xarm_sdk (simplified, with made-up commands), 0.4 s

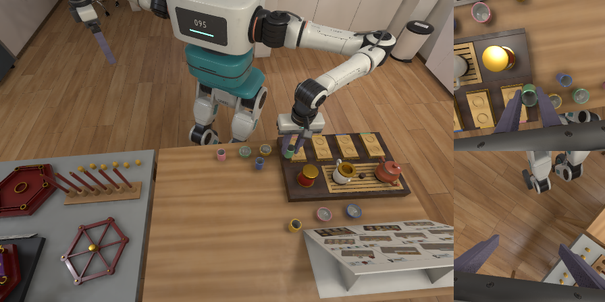R 325 -326 301, 0 0 -100, 51 86 0, 128. L 311 437 121, 1 0 -100, 51 -86 1, 31. Base. Camera 793 468 783, -47 -29 -83, -48 88 -3
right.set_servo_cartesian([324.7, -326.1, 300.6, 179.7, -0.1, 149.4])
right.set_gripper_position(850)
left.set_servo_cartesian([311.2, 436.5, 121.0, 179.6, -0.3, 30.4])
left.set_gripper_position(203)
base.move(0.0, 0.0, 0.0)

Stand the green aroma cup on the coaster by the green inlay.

right.set_servo_cartesian([324.7, -326.1, 300.6, 179.8, 0.0, 149.4])
left.set_servo_cartesian([253.6, 520.5, 125.8, 180.0, -0.2, 30.5])
left.set_gripper_position(1)
base.move(0.3, 0.0, 0.0)
